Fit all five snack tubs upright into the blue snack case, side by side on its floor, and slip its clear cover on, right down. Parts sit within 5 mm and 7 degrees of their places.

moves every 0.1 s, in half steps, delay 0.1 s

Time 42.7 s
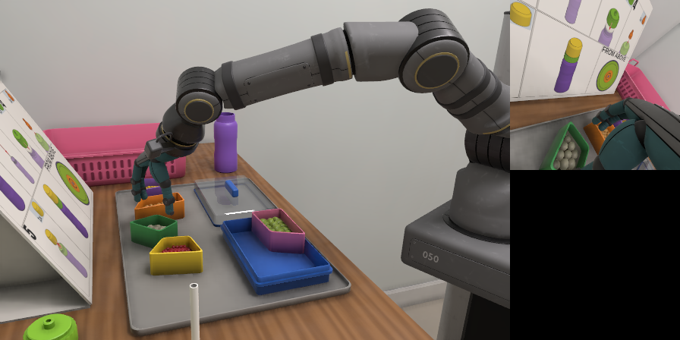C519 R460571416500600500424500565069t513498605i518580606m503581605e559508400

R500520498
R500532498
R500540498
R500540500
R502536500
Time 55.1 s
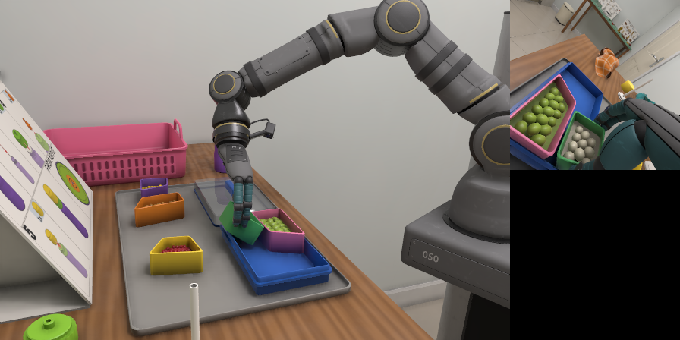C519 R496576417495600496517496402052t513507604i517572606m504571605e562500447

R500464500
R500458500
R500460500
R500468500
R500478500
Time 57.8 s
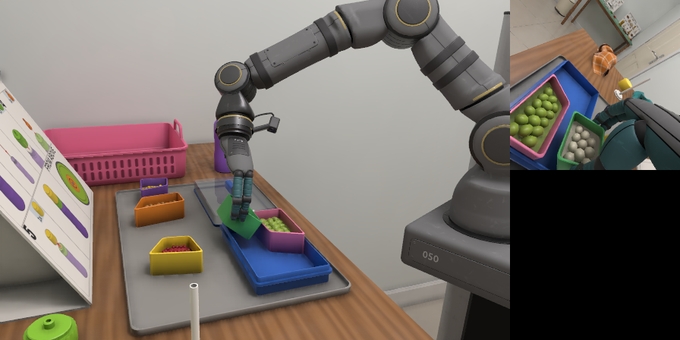C519 R495573416490599498515500401052t512507605i518572606m504571605e565497445

R500516500
R500516500
R498516500t501510499
R498514500
R498516500
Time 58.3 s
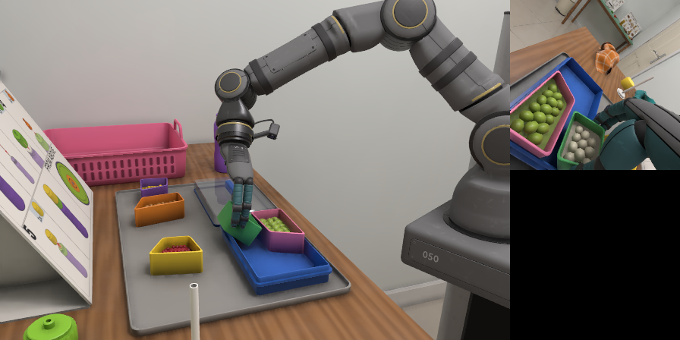C519 R495576417490599498515500401052t512507605i518572606m504571605e564498446

R498498500
hold
hold
R500496498
hold
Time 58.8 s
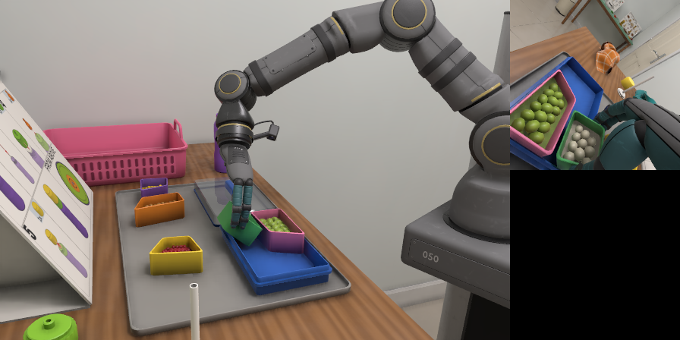C519 R495576417490599498515500401052t513507604i518572606m504571605e564498446

hold
R500494500
R498486500
R498474500
R498462500t501511500
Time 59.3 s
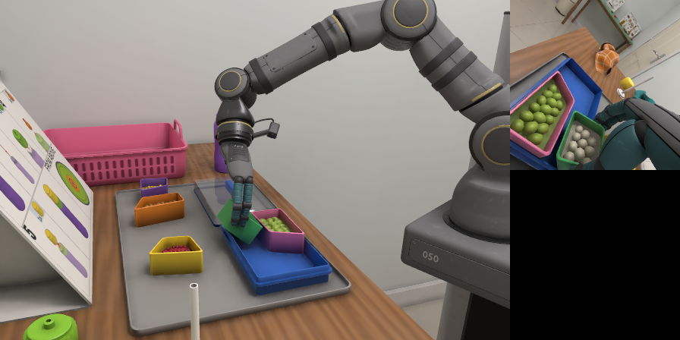C519 R495575417490599498515500401052t513507604i518572606m504571605e564497446

R500456498
R500456498
R500466498
R500476500
hold
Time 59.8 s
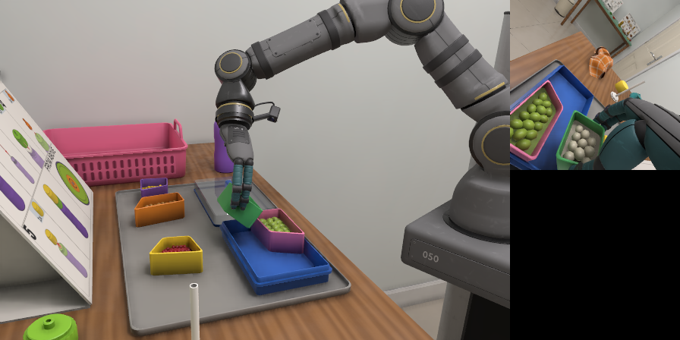C519 R495567416490599498515500401052t513507605i518572606m504571605e566495445

hold
hold
hold
R494496501501508496500
R486496502502516490500
R469500505504532478500
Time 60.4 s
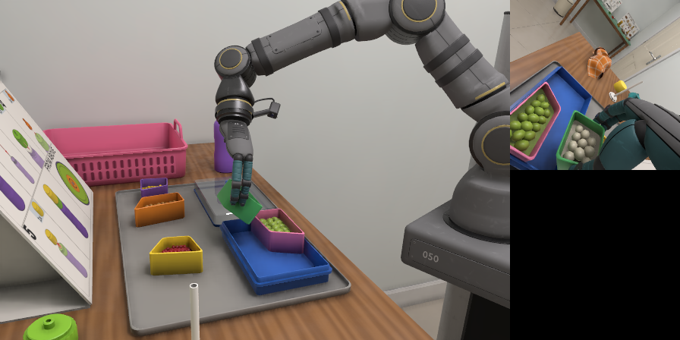C519 R495566417491600499513500401052t513507605i518572606m504571605e567495444

R454506506505546470500
R443510510505558462500
R439512512501562460500
R439516514497564459500
R441518514495564461500
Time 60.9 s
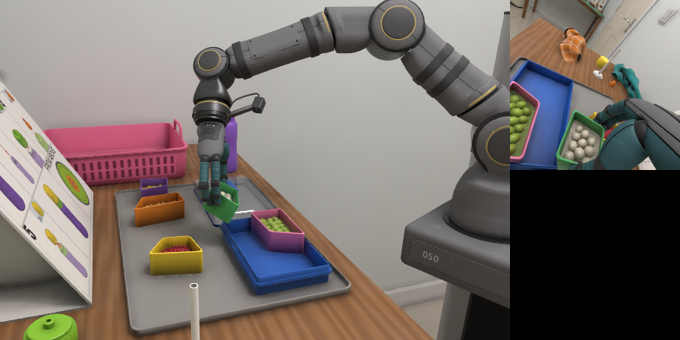C519 R486567419514599500480503402052t513507605i518572606m504571605e559502443

R441520514491564460500
R443520514488564461500
R445520515486560465500
R451520514485554469500
R463518512488544478500
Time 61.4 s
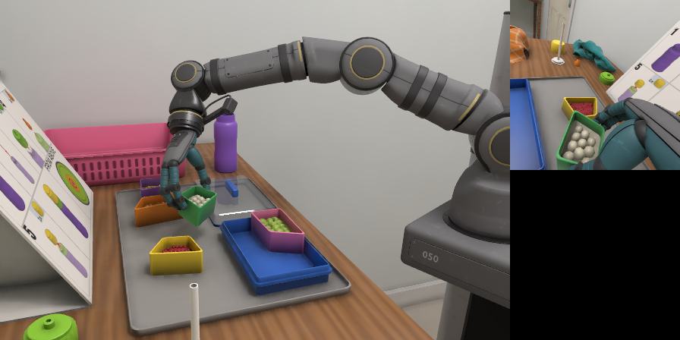C519 R475571421536591482441507419052t513507605i518572606m504571605e549517442

R474520508491530484500
R485528504493518493500
R492540501
R498544500
R500540500
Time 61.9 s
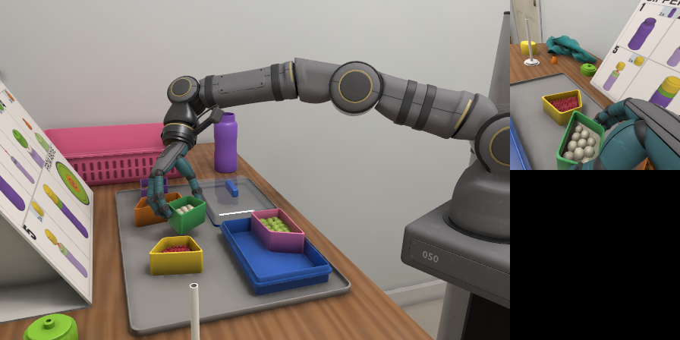C519 R471576422540586470429509430052t513507605i518572606m504571605e546527443

R500532500
R500522500
R500514500
hold
hold
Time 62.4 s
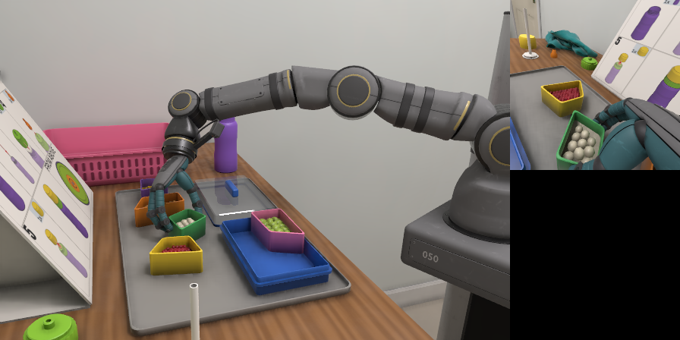C519 R471582422540586470429509430052t513507605i518572606m504571605e545529444

hold
Rt501508500i499496500m500496500
Rt500503500i500499500m500499500
Rt500499500i500501500m500501500
Rt500499500i500501500
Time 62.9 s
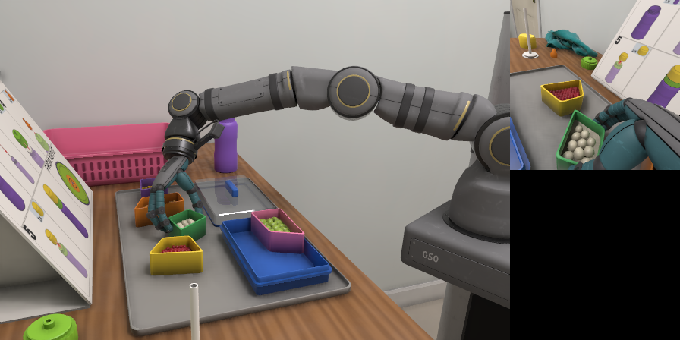C519 R471582422540586470429509430053t513507605i518573606m504572606e545529444

Rt500498500i500502500m500502500
Rt500498500i500503500m500503500
Rt500495500i500505500m500506500
Ri500503500m500505500
hold
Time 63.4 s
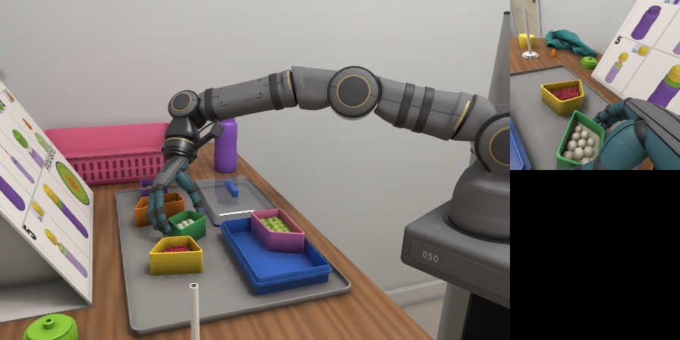C519 R471582422540586470429509430061t513503605i518577606m504576606e545529444

hold
R500498498502500500500t499497500i500503500m500502500
R503498496505500507500
R503496494510498514500
R507494493518498523500
R510492492523498530500
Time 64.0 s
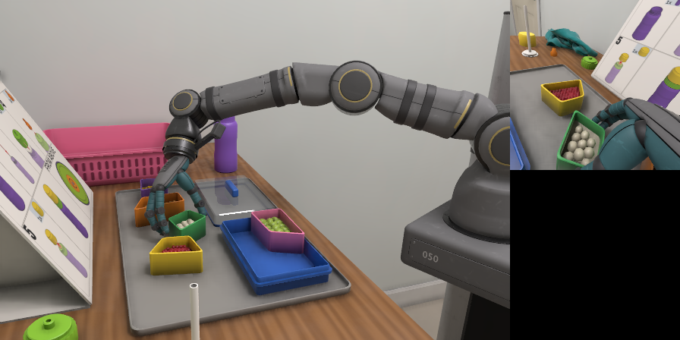C519 R471582422538588472429508430069t513498605i518580606m503580606e546525444

R512492490528498537500
R512494488530498540500
R512494490528498537500
R512494492526498535500
R509496493523498528500
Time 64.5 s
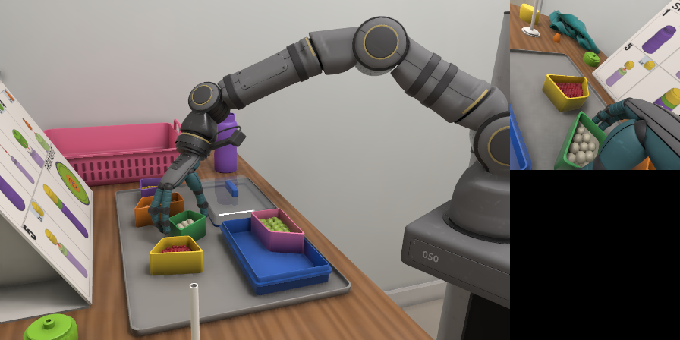C519 R472581420515598489428503431070t512498605i518581606m503580606e555507443

R507496495518498523500
R503498494512498514500
hold
hold
hold
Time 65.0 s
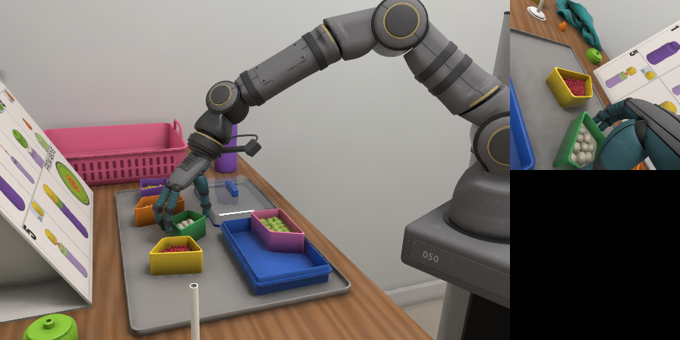C519 R473581420500600500429500430070t512498605i518581606m503580606e560500441

hold
R500500502
R499500504498502500500t500501500i500498500m500498500
Rt500504500i500496500m500496500
Rm500496500
Rt500503500i500496500m500495500
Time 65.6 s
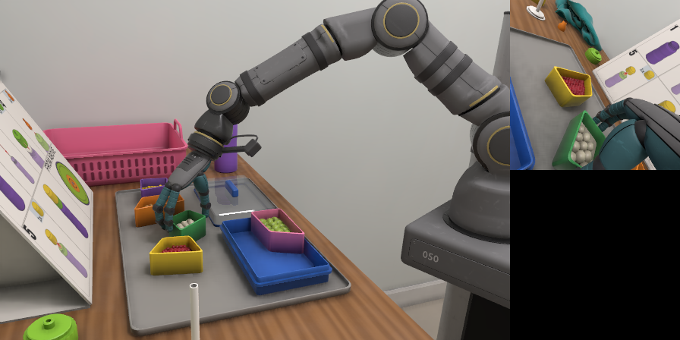C519 R473581420500600500428500430065t513500605i518578606m503578606e560500441

Rt500503500i500496500m500495500
Rt500503500i500496500m500495500
Rt500503500i500496500m500495500
Rt500503500i500496500m500495500
Rt500498500i500501500m500495500
Rt500503500i500499500m500499499
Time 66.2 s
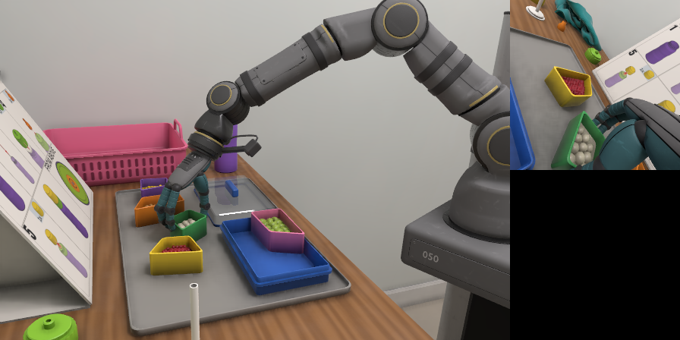C519 R473581420500600500428500430056t513503605i518573606m504571606e560500441

Rt500508500i500497500m500499499
Rt500513500i499493500m500499499
R500498500m500497500
R500490500i500493500m500495500
R500480500
